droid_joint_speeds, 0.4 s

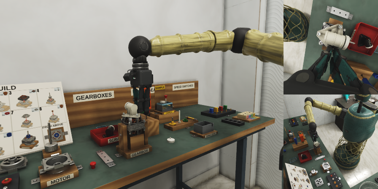R joints 113 42 76 113 106 85 -11, 664 -111 163, 0 0 -100, 98 -19 0, 8. Torso joints 510. Base. Camera 156 366 315, 72 -68 -14, -69 -72 -3

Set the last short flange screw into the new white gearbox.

[0.00, 0.00, 0.00, 0.00, 0.00, 0.00, 0.00, 0.84, 0.000, 0.000, 0.000, 0.000]
